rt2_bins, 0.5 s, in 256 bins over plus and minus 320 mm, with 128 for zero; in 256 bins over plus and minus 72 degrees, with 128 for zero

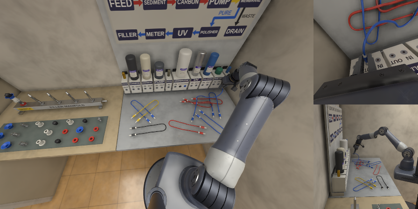R 744 -54 101, 31 15 -94, -42 91 1, 13. Base. Head 23 54. Camera 10 181 678, 54 23 -81, 39 -92 0

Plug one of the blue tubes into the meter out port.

0 131 126 121 128 128 133 254 128 128 128 128 128
